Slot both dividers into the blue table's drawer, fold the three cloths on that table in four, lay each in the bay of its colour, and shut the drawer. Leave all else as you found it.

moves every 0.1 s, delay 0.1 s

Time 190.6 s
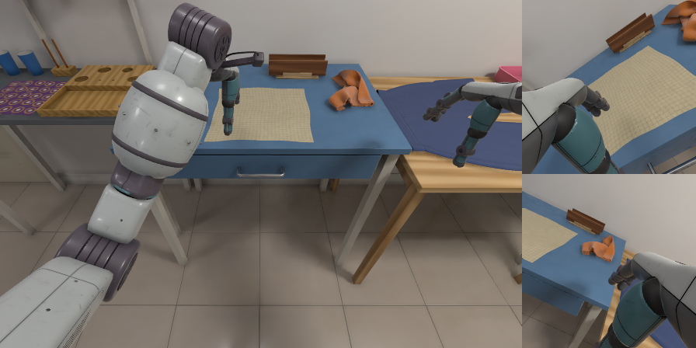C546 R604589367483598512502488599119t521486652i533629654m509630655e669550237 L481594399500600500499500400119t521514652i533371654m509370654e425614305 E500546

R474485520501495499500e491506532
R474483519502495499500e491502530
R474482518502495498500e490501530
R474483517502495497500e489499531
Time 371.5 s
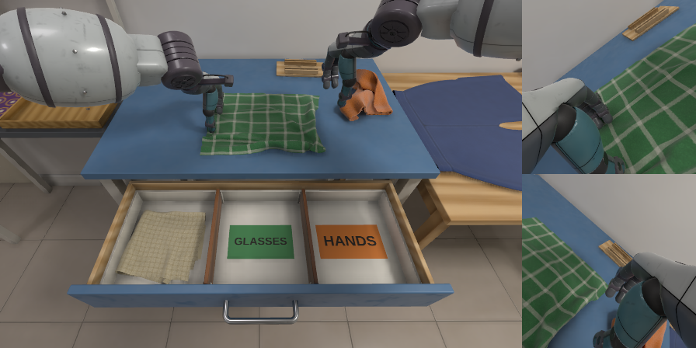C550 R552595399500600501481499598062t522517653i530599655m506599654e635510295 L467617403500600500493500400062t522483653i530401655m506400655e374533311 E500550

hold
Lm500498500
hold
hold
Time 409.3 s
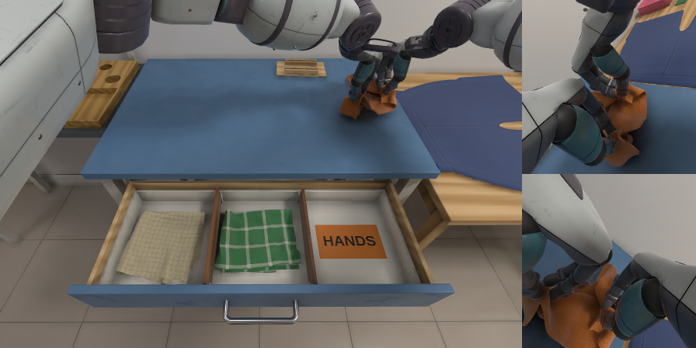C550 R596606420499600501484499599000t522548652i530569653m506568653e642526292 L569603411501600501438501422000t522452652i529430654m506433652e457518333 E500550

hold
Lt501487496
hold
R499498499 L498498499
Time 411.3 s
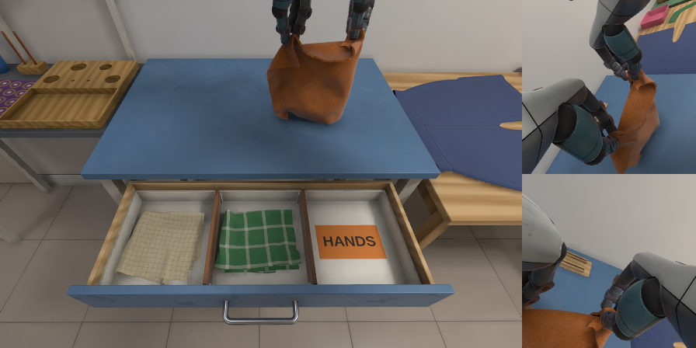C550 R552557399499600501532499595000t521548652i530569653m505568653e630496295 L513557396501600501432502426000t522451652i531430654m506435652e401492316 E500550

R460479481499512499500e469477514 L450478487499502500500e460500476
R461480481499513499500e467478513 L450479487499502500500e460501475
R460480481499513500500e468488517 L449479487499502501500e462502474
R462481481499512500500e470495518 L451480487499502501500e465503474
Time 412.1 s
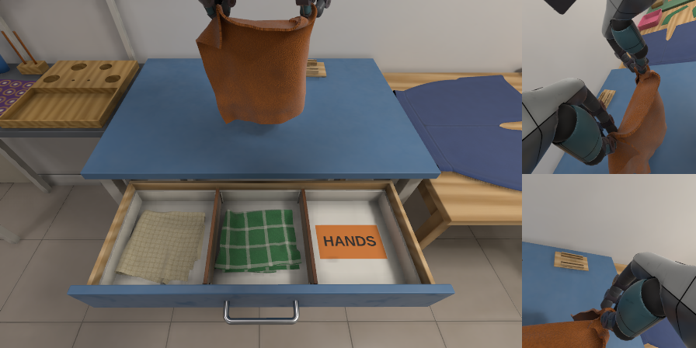C550 R523542386500600500560500580000t521548652i530569653m505568653e607484306 L479541386501600501429502430000t521450651i531429654m506435652e371493297 E500550

hold
hold
hold
hold
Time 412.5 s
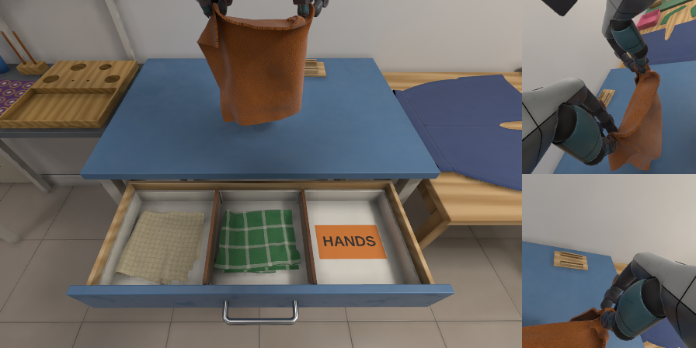C550 R523542385500600500560500580000t521548652i530569653m505568653e606484306 L478541386501600501429501430000t521450651i531429654m506435652e370493296 E500550

R501501512500501500500 L498502512
R501502526500503500500 L499503526
R500504543500504500500 L499505543e521507522
R500506554500505500500 L497506555499499501500e527508526
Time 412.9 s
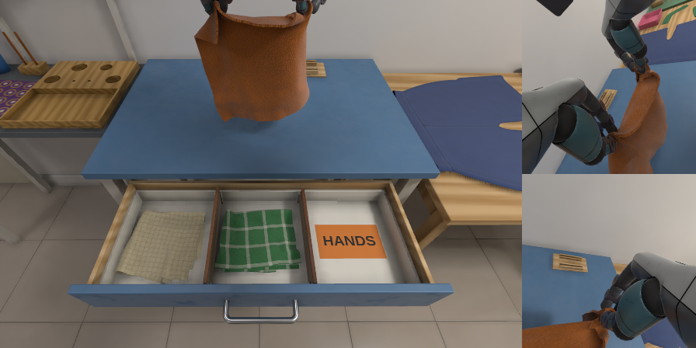C550 R523542392499600500562500579000t521548652i530569653m505568653e604485308 L478541393501600501429501430000t521450651i531429654m506435652e373494300 E500550

R499506560500506499500 L497506560e533508529
R499505560500506499500 L497506560e536510530
R499505559501506499500 L497505559e539511530
R500505558502506500500 L497506558e541515530
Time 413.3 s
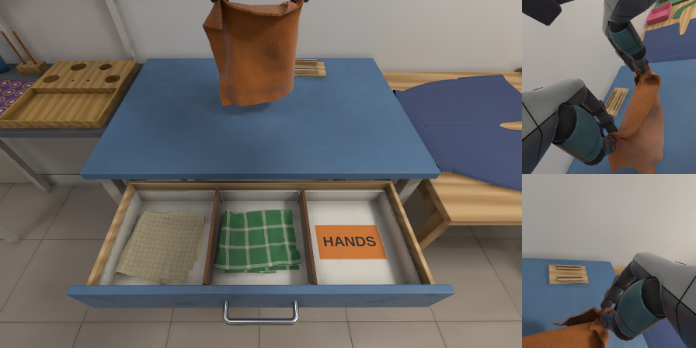C550 R523544415500600498568501573000t521548652i530569653m505568653e590489316 L478543416500600499429499430000t521450651i531429654m506435652e385497310 E500550

R500508557502506500500 L498509557e544516529
R500514554501506500500 L498515553
R500524539501504499500 L498524538
R501533519502503499500e487518508 L498533519
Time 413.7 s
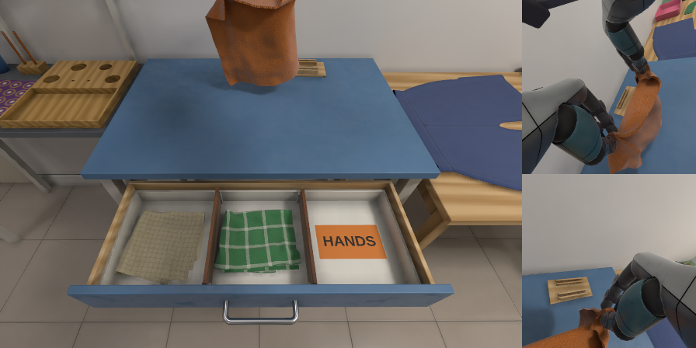C550 R522548437499600498575502567000t520548652i530569653m505568653e571496324 L477547437501600499429499430000t521450651i531429654m506435652e403504321 E500550

R502538493e513510502 L498538493
R502538472e531505497 L499538471500500501500
R503537458e539504495 L499536457
R503534454500500500500e536502494 L500534452
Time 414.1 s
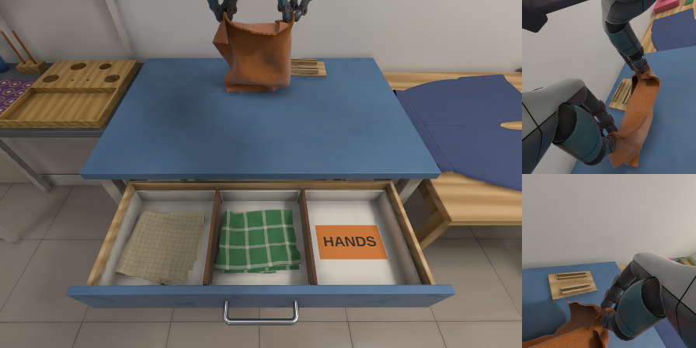C550 R522563432500600500576500565000t520548652i530569653m505568653e572501326 L477562433500600499429499430000t521450651i531429654m506435652e400510322 E500550

R504535454498500500500e533503493 L499535452499500500500
R503537455497500500500e528506494 L499537453497500500500e468501481
R503539455496500500500e525509495 L499538454496500500500e473501483
R503539455495499500500e521511497 L499538455496500500500
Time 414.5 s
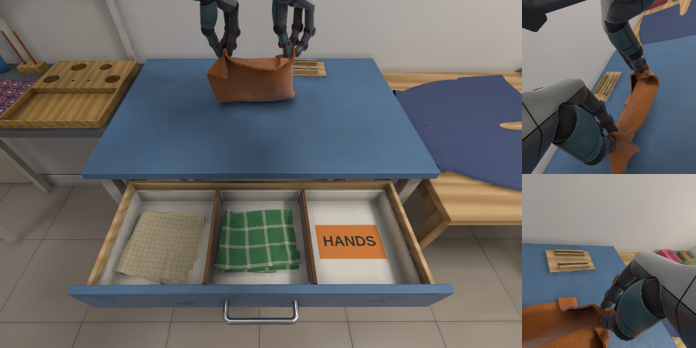C550 R522577413500600499576501565000t520548652i530569653m505568653e586502323 L477576414499600498429498429000t521450651i531429654m506435652e384510314 E500550

R503539456495500500500e518510497 L499538455496500500500
R502539456496500500500 L499538454496500500500
R502539456496500500500 L499539455496500500500
R502540457496499500500 L499539456
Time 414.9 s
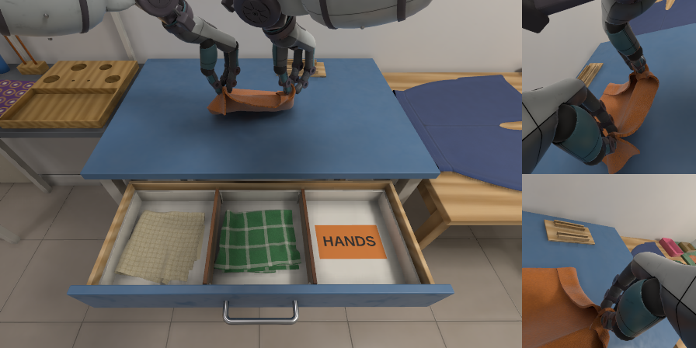C550 R521592395500600495576504565000t520548652i530569653m505568653e593506322 L476591395500600493429495429000t521450651i531429654m506435652e375512308 E500550

R503541464498500500500e510515500 L499541463499500500500e487509491
R502541472502500500500e506514501 L499540471502500500500e490507493
R501535482504500500500 L499536482505500501500
R502528491505499499500 L499528491506500501500
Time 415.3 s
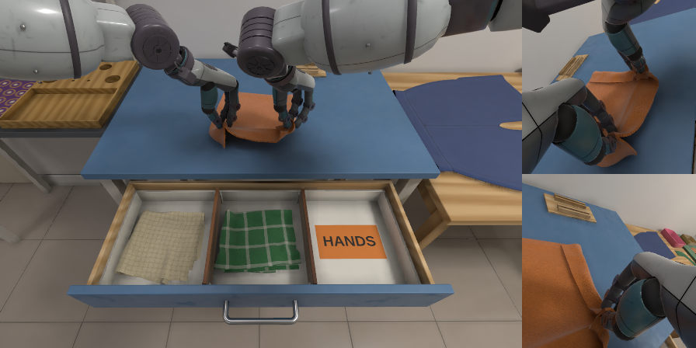C550 R521608381499600496576503565000t521548652i530569653m505568653e598513322 L476607381500600495429496429000t521450651i531429654m506435652e369516304 E500550

R502516498 L499516497
R502507500501500500500 L499507499501500500500
hold
R502501500
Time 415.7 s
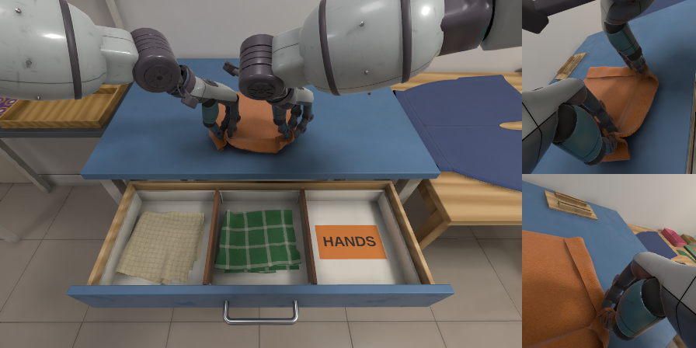C550 R521613380500600500576500565000t521548652i530569653m505568653e598516322 L476612380500600499429499429000t521450651i531429654m506435652e368518303 E500550

Ri499492497m501497499
Rt502506498i500498499m501502500 Lt502496498i499505498m500495501
Rt501492500i500509500m500512501 Lt501510501i499493500m500485502
Rt501482501i500517501m500517501 Lt501520502i499485500m500483502
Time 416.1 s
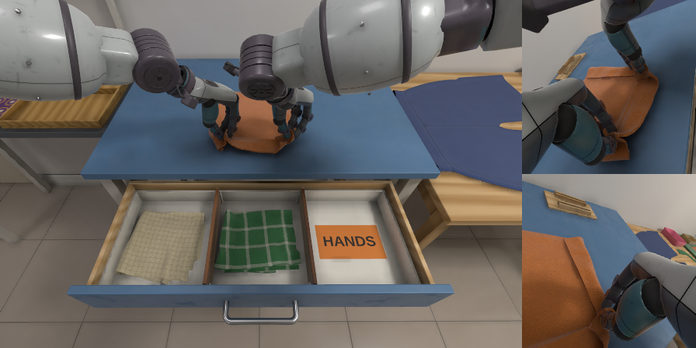C550 R521613380500600500576500565003t521547652i530570653m506570653e598516322 L476612380500600499429499429000t521451651i531428654m506432652e367518303 E500550

Rt500481501i500517501m500515501 Lt501521502i499484501m500484502
Rt500488501i500510501 Lt500513501i500490500
Lt500504500i500497500
hold
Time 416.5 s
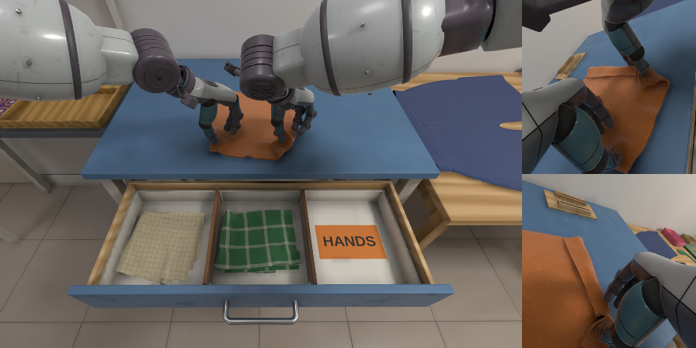C550 R522614380500600500576500565039t521528653i530587655m506587654e598517322 L476612380499600499429499429038t522471653i530412654m506413655e367518303 E500550

hold
hold
Rt500501500
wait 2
R502488500t500496500i500503500m500504500 L499488500t500503500i500498500m500497500
R503475500500499500500t500494500i500506500m500506500e505485495 L497475501t500506500i500494500m500493500e497489494
R502468502501494500500i500505500e508480492 L493468503500499500500i500495500e494486491
R500472503500489500500e510482491 L490472503500497500500e494487491
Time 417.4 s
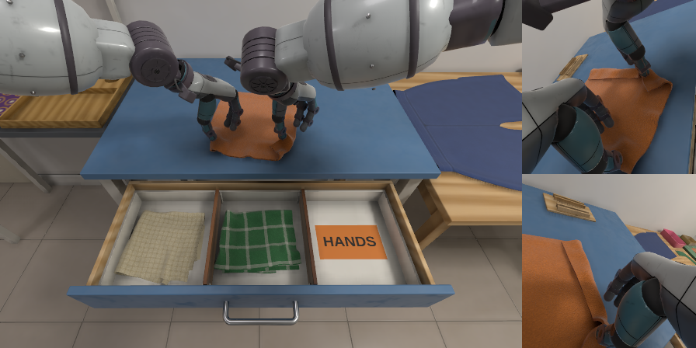C550 R522609380500600500576500565045t521526653i530591655m506591654e599514321 L475608380499600499429499429043t522474653i530410655m506410655e367516302 E500550

R498479506500484499500 L487480506500496500500e494492492
R496487508500482499500 L487488508500495500500e496493494
R496492509500482500500 L487493509500495500500e496497495
R496494509499482501500 L488494509500495500500e497497496
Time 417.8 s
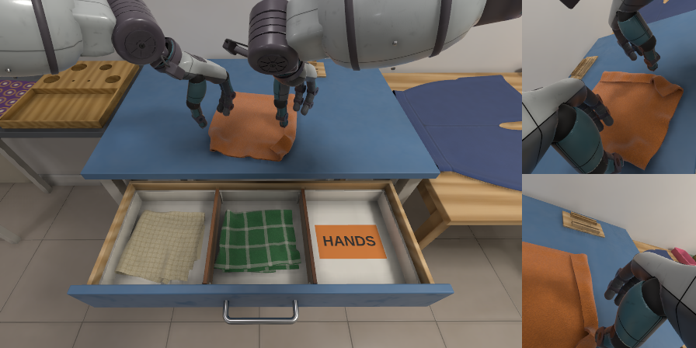C550 R522600383501600500561499579050t521523653i530593655m506593655e603508318 L471599383500600499433499426050t521477653i530407655m506406655e364512299 E500550

R496494508500482501500 L488496508500495500500
R496495508500482500500 L488496508500495500500
R495497508500482500500 L487498507500496500500
R495497509500481501500 L487497508500496500500
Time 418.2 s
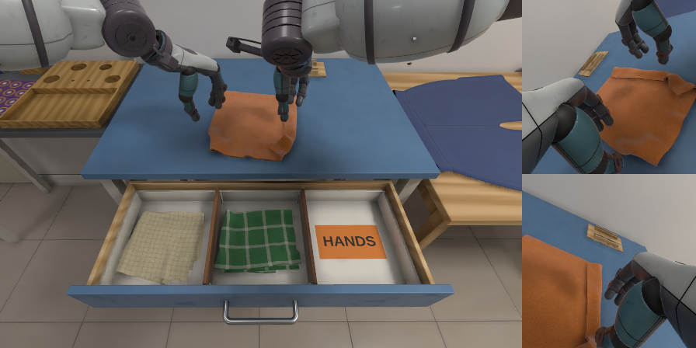C550 R520598386501600500539500592050t521523653i530593655m506593655e608507315 L466597386500600499439499421050t521477653i530407655m506406655e363512297 E500550

R495497508500481501500e513501493 L488498508500495500500
R496497508500482501500e510500494 L489497508501495500500
R496496508500482501500e509502495 L488497508501495500500
R496496508500482501500e510504495 L487497508500495500500
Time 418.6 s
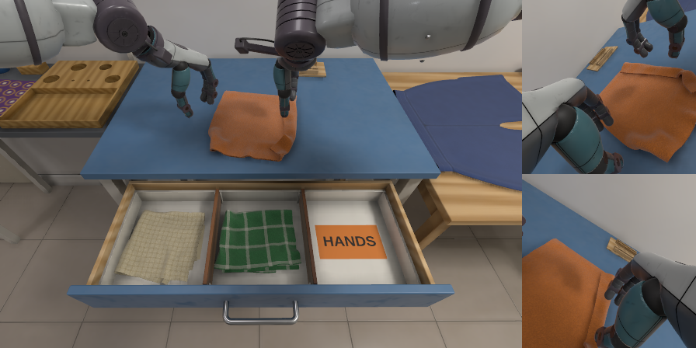C550 R518596389501600500513500599050t521523653i530593655m506593655e612508313 L461596389500600500444500417050t521477653i530407655m506406655e361512296 E500550

R495496508501482501500e507502496 L488497508500495500500
R495498508500482500500 L488498508500495500500
R496497509500481500500 L488498508500495500500
R496497509500481501500 L488498508500496500500
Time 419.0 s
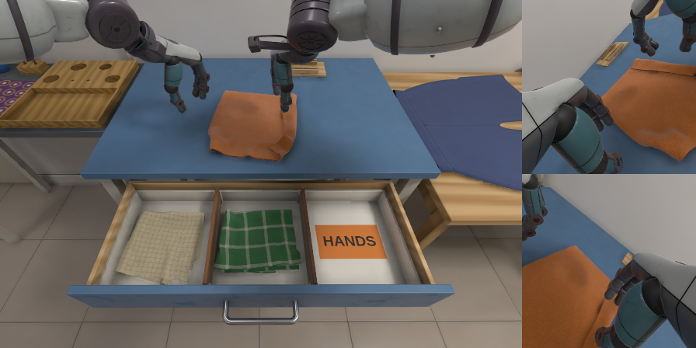C550 R516595393501600500487500599050t521523653i530593655m506593655e615508311 L456594393500600500450500414050t521477653i530407655m506406655e360512295 E500550

R495497508500482501500 L488498508500496501500
R496498507500483501500e502502499 L489498507501496501500e499496498
R497499505500489501500 L493498505501497500500
R499499502
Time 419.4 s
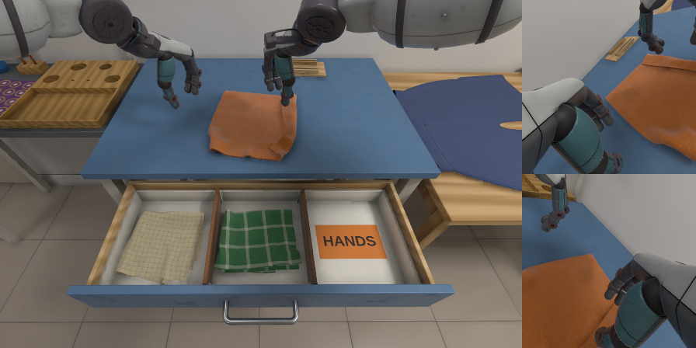C550 R514593396501600500462500593050t521523653i530593655m506593655e616510311 L451593396500600500455500411050t521477653i530407655m506406655e360511294 E500550

hold
L500500500
hold
hold
R496505502499494500500 L510505505500497500500
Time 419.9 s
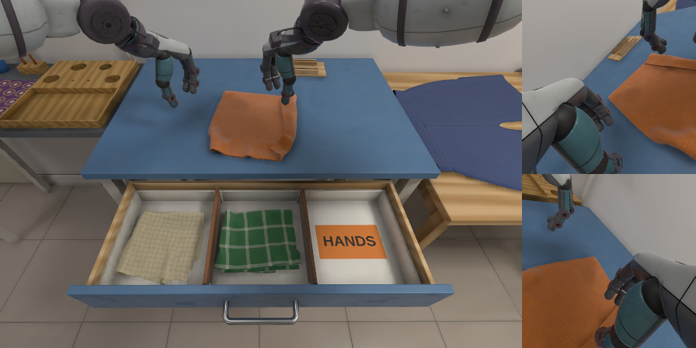C550 R514593397500600501459499591050t521523653i530593655m506593655e617510311 L450593397500600500456501410050t521477653i530407655m506406655e360511294 E500550

R492511505499488499500 L521511509500493500500
R489515507500485499500 L530516512500491500500
R489516508500484500500 L531517514500491500500e528498526
R488516507500483501500 L531516514500491501500
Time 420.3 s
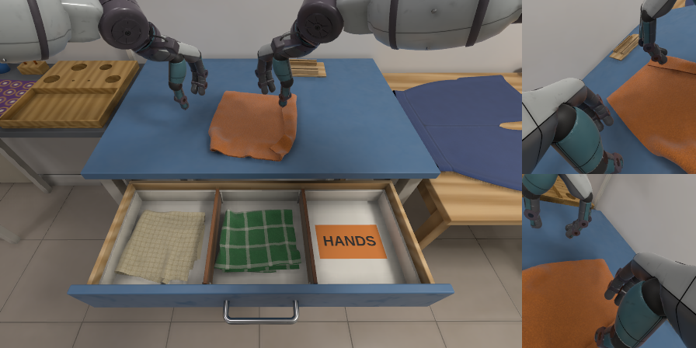C550 R511597398501600500447500585050t521523653i530593655m506593655e615513313 L457597399501600500463500407050t521477653i530407655m506406655e365512300 E500550

R488516506500483501500 L530517513500490501500
R489521505500484500500e491520510 L528523511500491500500
R491527505500487500500e491521508 L522528509501493500500
R495530504499493500500e494521506 L513530505501496500500
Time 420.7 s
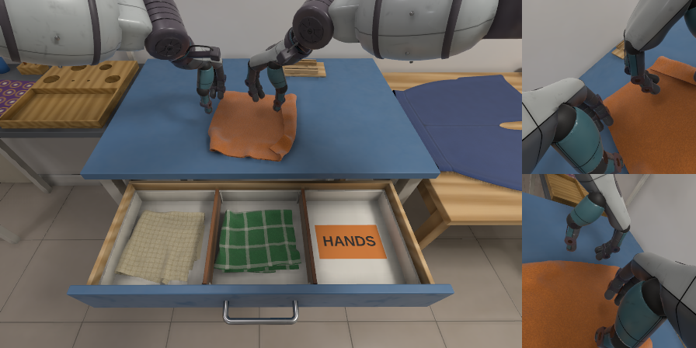C550 R506604401501600500429500570050t521523653i530593655m506593655e611520316 L469604405500600499476499403050t522477653i530407655m506406655e377513310 E500550

R498528502e496516504 L505527502
R499521500e498510502 L500522500
R500514499e498507502 L499515499
R500507499e502504499 L500507499
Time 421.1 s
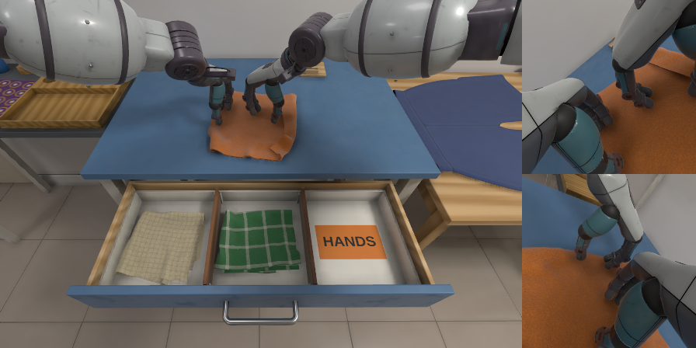C550 R505615402501600499424501565050t521523653i530593655m506593655e609527318 L473616406500600500480500402050t522477653i530407655m506406655e382519314 E500550

Re500500500
hold
hold
R500501501
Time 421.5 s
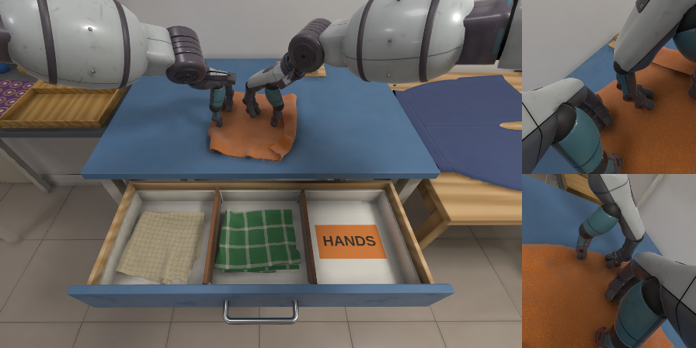C550 R505617402500600500424500565050t521523653i530593655m506593655e609528319 L473616406500600501479501402050t521477653i530407655m506406654e382519315 E500550

R505500501500503500500 Li500499500
R514500499501510500500 Lm500501500
R522500498501517501500
R525500497500520501500
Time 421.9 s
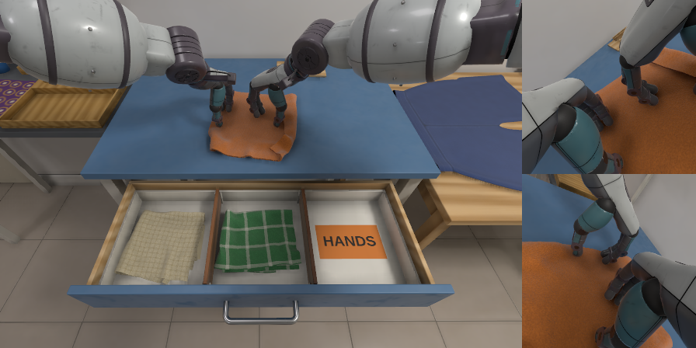C550 R509617401501600500431500572050t521523653i530593655m506593655e610526318 L473616406500600501479501402050t521477653i530407654m506407654e382519314 E500550

R526501498500520500500e515492490 Lm499500500
R526500498500519500500e513493491
R527499498501517500500e516495489 L499504500t500501501
R528500498500516500500e516498489
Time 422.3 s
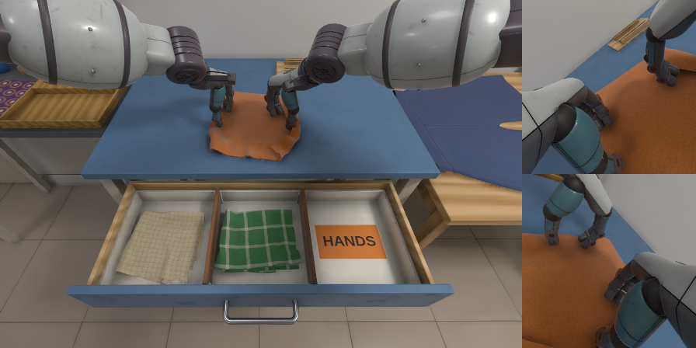C550 R519617400499600500453500588050t521523653i530593655m506593655e617523314 L473617406500600501479501402050t521477653i530407654m505407654e382519315 E500550

R529501498500515499500 Lm500500501
R528500498500515499500 Lt501501500i501500501
R528501497500514500500
R528501498500514500500e513499490 Lm501499500
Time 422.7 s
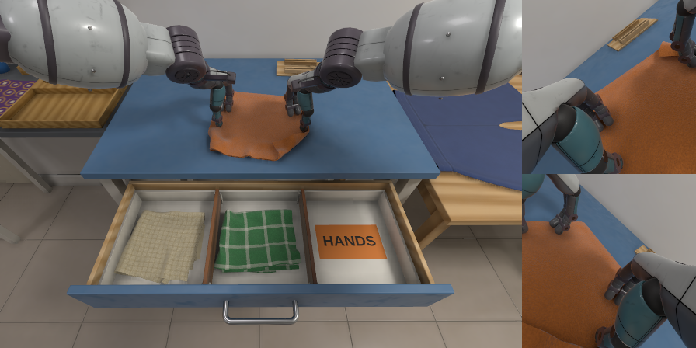C550 R531617399500600500473500596050t521523653i530593655m506593655e623523309 L473616406500600500479500402050t521477654i530407655m505407655e382519315 E500550

R529501498500514499500 Li500499500
R528500498500513499500
R527497497500512500500
R523489497500511500500 Lt500501500
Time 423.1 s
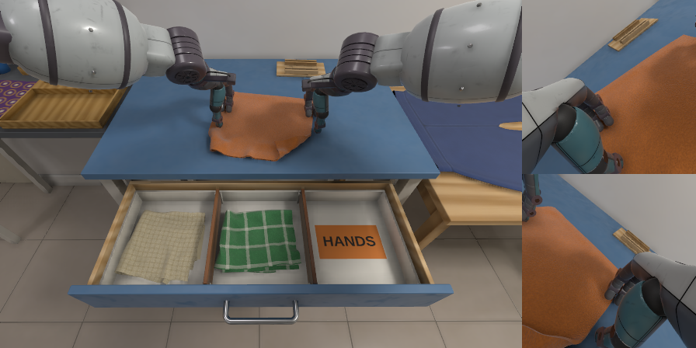C550 R543617397500600501492499600050t521523653i530593655m506593654e629524305 L473617406500600501479501402050t522477653i530407655m506407654e382520315 E500550

R517478497e509488490 Lm500499501e500502500
R508467495499500499500e507481490
R499462493499494499500e506479490
R491463492500490499500e505482491 Li500499499
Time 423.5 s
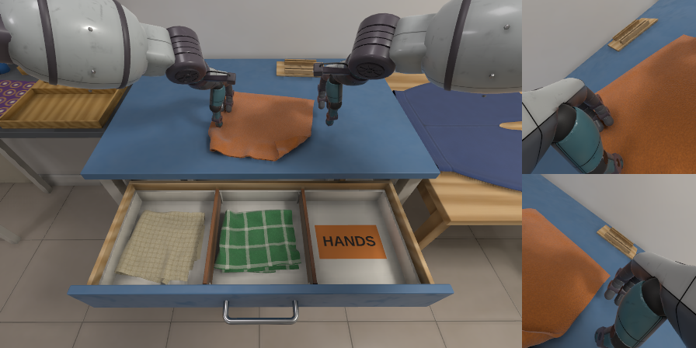C550 R548607395500600500498500600050t521523653i530593655m506593654e634520300 L473617406500600501479501402050t521477653i530407655m506407655e382519315 E500550

R490472493500490500500 Lm500498500
R493486496499494500500
Lm499498500
hold
